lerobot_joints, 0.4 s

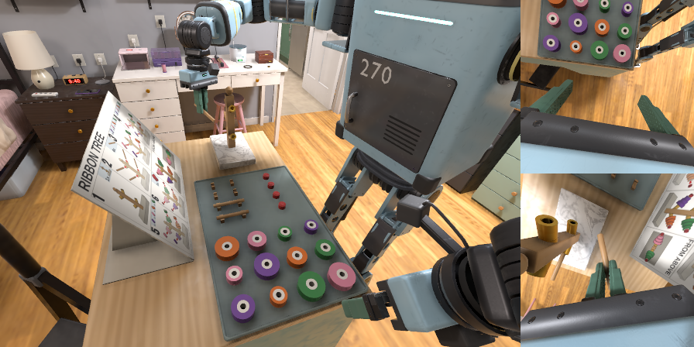R joints 100 68 -101 103 91 -75 97, 438 -383 186, 4 9 -100, 89 45 8, 9. L joints 64 67 -58 107 98 -85 110, 395 316 191, -9 -36 -93, -97 26 0, 110. Torso joints 509. Base. Camera 637 368 530, -39 -68 -62, -88 47 4
{"right_j1.pos": 100.5, "right_j2.pos": 68.1, "right_j3.pos": -101.1, "right_j4.pos": 102.8, "right_j5.pos": 90.9, "right_j6.pos": -75.0, "right_j7.pos": 97.0, "right_grip.pos": 8, "left_j1.pos": 64.4, "left_j2.pos": 66.7, "left_j3.pos": -57.9, "left_j4.pos": 106.7, "left_j5.pos": 97.6, "left_j6.pos": -84.9, "left_j7.pos": 110.5, "left_grip.pos": 100, "t1.pos": 509.2, "forward.pos": 0.0, "left.pos": 0.0, "turn_left.pos": 0.0}

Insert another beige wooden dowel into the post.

{"right_j1.pos": 103.2, "right_j2.pos": 81.0, "right_j3.pos": -98.6, "right_j4.pos": 112.1, "right_j5.pos": 84.6, "right_j6.pos": -76.3, "right_j7.pos": 110.2, "right_grip.pos": 0, "left_j1.pos": 64.4, "left_j2.pos": 66.7, "left_j3.pos": -58.0, "left_j4.pos": 106.7, "left_j5.pos": 97.5, "left_j6.pos": -84.9, "left_j7.pos": 110.5, "left_grip.pos": 100, "t1.pos": 509.2, "forward.pos": 0.1, "left.pos": 0.0, "turn_left.pos": 0.0}
